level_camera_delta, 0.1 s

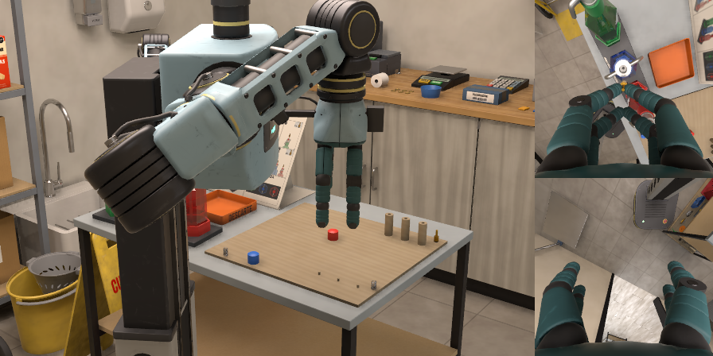R 89 352 921, 0 100 0, 11 0 99, 112, tips 19 -66 131, 19 66 131, -19 66 131, -19 -66 131. L -302 540 1957, -7 99 12, 86 0 50, 0, tips 18 7 131, 19 -9 131, -19 -6 130, -19 6 130. Base. Camera 839, 0 33 94, 100 1 0

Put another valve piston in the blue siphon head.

R500500500i500500500m500500500r500500500 L497502505500500500499t500493498i500513494m500510496r500490496 B500500500
